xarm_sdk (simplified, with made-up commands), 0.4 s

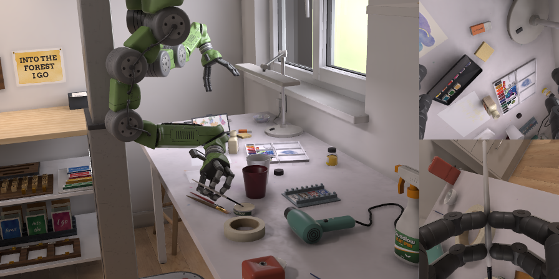R 150 -393 78, -26 -88 -40, -53 48 -70, 0, tips 19 -9 130, 18 7 130, -18 8 131, -18 -10 130. L 447 512 237, 30 -40 -87, 75 -47 48, 126, tips 18 74 147, 18 -74 147, -18 -74 147, -18 74 147. Base. Camera -217 -1787 649, 24 93 -27, 96 -26 -5
right.set_servo_cartesian([150.4, -393.3, 78.0, -119.9, -36.1, -177.8])
right.set_gripper_position(0)
right.move_thumb(18.8, -8.6, 130.0)
right.move_index(18.4, 7.0, 130.5)
right.move_middle(-18.4, 7.5, 130.6)
right.move_ring(-18.4, -9.9, 130.3)
left.set_servo_cartesian([447.1, 511.9, 237.4, 151.2, 9.1, 53.1])
left.set_gripper_position(850)
left.move_thumb(18.4, 74.0, 146.6)
left.move_index(18.4, -74.1, 146.5)
left.move_middle(-18.4, -74.1, 146.5)
left.move_ring(-18.4, 74.1, 146.5)
base.move(0.0, 0.0, 0.0)

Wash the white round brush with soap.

right.set_servo_cartesian([151.7, -394.4, 76.6, -120.3, -36.3, -177.5])
right.move_thumb(18.6, 9.4, 116.0)
right.move_index(18.4, -22.1, 105.5)
right.move_middle(-17.4, -21.4, 104.6)
right.move_ring(-18.4, 19.2, 106.3)
left.set_servo_cartesian([447.3, 511.9, 237.3, 151.2, 9.1, 53.1])
base.move(0.1, 0.0, 0.0)
